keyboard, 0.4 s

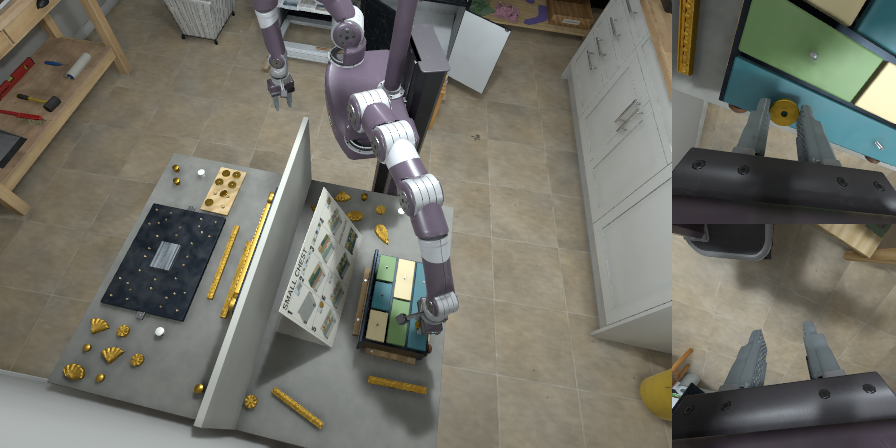R -185 1106 1174, -1 100 0, -91 -1 -41, 43. L 288 1123 289, 0 100 1, -4 -1 100, 32. Base. Camera 1255, 2 87 49, 100 -3 0

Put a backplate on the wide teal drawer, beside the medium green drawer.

L> f14 w1 x5
